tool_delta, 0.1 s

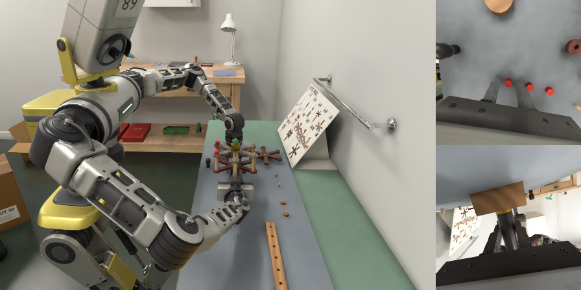R 58 542 831, 3 14 99, -100 0 3, 29. L 62 601 986, 0 100 0, 100 0 -3, 33. Base. Camera 1386, 0 44 90, 100 0 0

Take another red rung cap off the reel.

R500500500500500500471 L500500497500500500500 B500500500
